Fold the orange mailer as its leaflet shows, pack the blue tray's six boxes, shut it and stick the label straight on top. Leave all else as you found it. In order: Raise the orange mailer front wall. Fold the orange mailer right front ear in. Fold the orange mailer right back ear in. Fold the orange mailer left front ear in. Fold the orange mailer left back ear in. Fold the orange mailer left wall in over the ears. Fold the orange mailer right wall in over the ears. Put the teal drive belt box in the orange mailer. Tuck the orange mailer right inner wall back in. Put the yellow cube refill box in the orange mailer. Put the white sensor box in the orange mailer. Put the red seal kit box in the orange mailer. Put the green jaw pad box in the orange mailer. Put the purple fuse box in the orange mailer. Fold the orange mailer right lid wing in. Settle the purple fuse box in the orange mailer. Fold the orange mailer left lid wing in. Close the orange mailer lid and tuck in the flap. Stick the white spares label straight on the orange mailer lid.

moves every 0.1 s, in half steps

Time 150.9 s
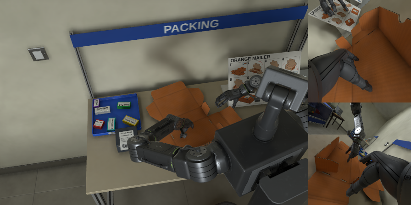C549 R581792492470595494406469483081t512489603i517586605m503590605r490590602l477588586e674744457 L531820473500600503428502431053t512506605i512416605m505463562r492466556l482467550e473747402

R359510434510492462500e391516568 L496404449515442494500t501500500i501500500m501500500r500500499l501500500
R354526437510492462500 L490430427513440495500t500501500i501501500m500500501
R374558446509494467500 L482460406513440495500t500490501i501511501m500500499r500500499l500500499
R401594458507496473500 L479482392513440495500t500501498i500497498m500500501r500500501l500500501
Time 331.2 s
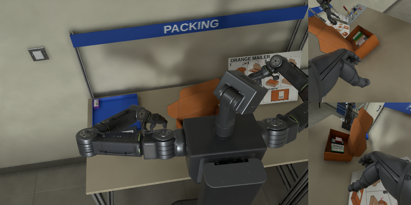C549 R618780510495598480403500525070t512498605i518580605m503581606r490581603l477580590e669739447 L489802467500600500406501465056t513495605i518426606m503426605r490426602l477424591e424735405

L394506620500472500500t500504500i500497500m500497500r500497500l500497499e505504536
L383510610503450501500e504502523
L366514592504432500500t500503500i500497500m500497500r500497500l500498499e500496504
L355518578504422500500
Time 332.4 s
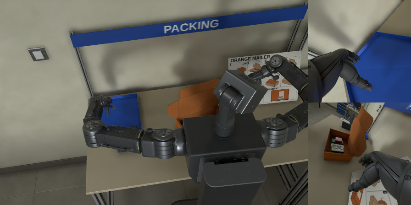C549 R618780510495598480403500525070t512498605i518580605m503581606r490581603l477580590e669739447 L417811514501600505501505400077t513506605i518416606m503416605r490416602l477416588e428741420

L378514560504436502500m500498500r500498500
L426508536504460502500
hold
hold
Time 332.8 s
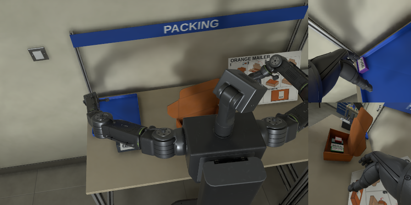C549 R618780511495598479403500525070t512498605i518580605m503581606r490581603l477580590e669739447 L401814522500600506529506404079t513507604i518415606m503415605r490414602l477415587e434744432

L498498497
hold
L497512499
L493534500
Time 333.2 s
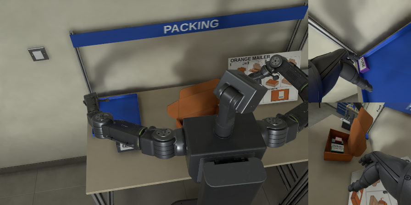C549 R618780510495598479403500525070t512498605i518580605m503581606r490581603l477580590e669739447 L401814522499600507529507405080t513507604i518415606m503415605r490414602l477415587e434745432

L491546501
L495544499
L502528492
L513512483
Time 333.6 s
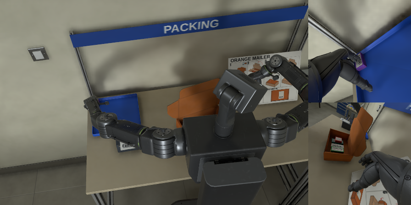C549 R618780511495598479403500525070t512498605i518580605m503581606r490581603l477580590e669739447 L400821522499600507529507405080t513507604i518415606m503414605r490414602l477415587e437750436

L522506473
L525504471498500501500m501503501
L526504469m501505501
L527502468m501506501
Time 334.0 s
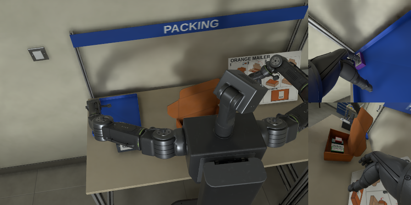C549 R618780510495598479403500525070t512498605i518580605m503581606r490581603l477580590e669739447 L403821518497600508530508405081t513507604i518414605m503410605r490414602l477415587e433747430

L527502468m501507501
L527502468i500501500m500507501
L527502468m500507501
L528502469
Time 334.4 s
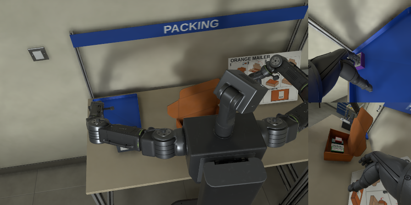C549 R618780510495598479403500525070t512498605i518580605m503581606r490581603l477580590e669739447 L407821513497600508529508405079t513507604i518415606m503414605r490414602l477415587e430743424

L524498474
L515490482
L504480502496506498500i500499500
L490472531492514498500m500501500
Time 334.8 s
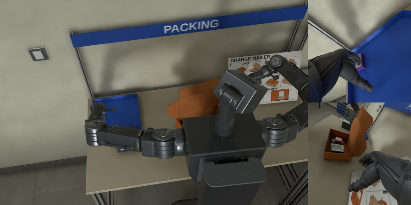C549 R618780510495598479403500525070t512498605i518580605m503581606r490581603l477580590e669739447 L410820511498600507529507405077t513507604i518415605m504419606r490414602l477415587e428742421

L483470554489522497500m500498500
L481468567489526497500i500501500m500497499
L488474555494524497500m500497500
L495484531m500498500
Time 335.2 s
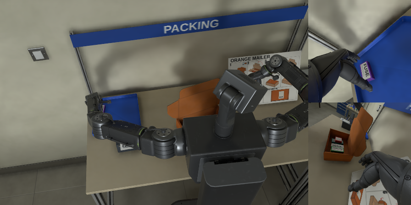C549 R618780511495598479403500525070t512498605i518580605m503581606r490581603l477580590e669739447 L407815521500600500516500401078t513507604i518416606m504416605r490414602l477415587e434745433

hold
hold
hold
hold
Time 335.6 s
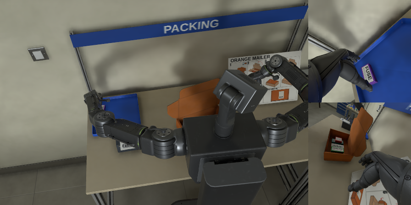C549 R618780510495598479403500525070t512498605i518580605m503581606r490581603l477580590e669739447 L406814522500600500513500401079t513507604i518415605m504415606r490414602l477415587e435745434

hold
L502498499
L504498500
hold
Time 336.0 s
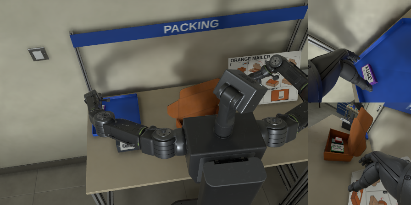C549 R618780511495598479403500525070t512498605i518580605m503581606r490581603l477580590e669739447 L406814522500600500513500401079t513507604i518415605m504415606r490414602l477415587e435745434

L505498497
hold
hold
hold
